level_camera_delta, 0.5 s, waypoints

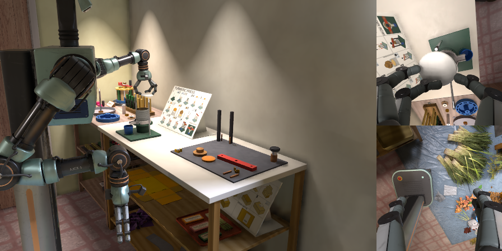R -213 600 927, 2 100 -6, 27 -6 -96, 126, tips 0 -75 146, 12 74 147, -12 74 147. L -256 341 1943, 6 99 9, -96 8 -27, 40, tips 0 35 133, 12 -42 138, -12 -2 128. Base. Camera 1426, 0 27 96, 100 -1 0

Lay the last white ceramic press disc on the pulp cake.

R500500500t500500500i500500500m500500500 L465572540501500500485t500491497i500515496m500500500 B500500500
